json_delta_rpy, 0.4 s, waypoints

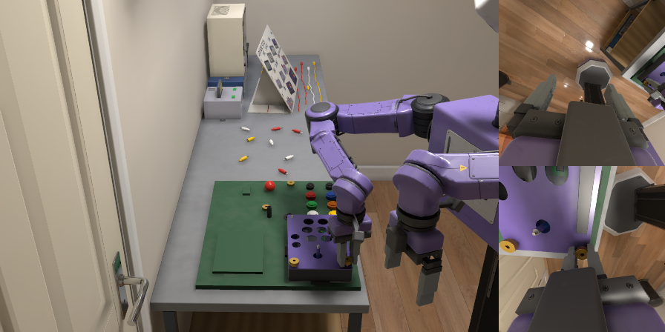R 372 -95 80, 0 0 -100, -100 9 0, 22. L 439 242 307, 0 0 -100, 0 -100 0, 94. Base. Camera 939 897 982, -27 -83 -49, -95 32 -2

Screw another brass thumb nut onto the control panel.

{"right": {"position": {"x": 0.0, "y": -0.4, "z": -2.9}, "grip": 0.00}, "left": {"position": {"x": 0.0, "y": -0.2, "z": 0.0}}, "base": {"forward": -0.2, "left": 0.0, "turn_left": 0.0}}
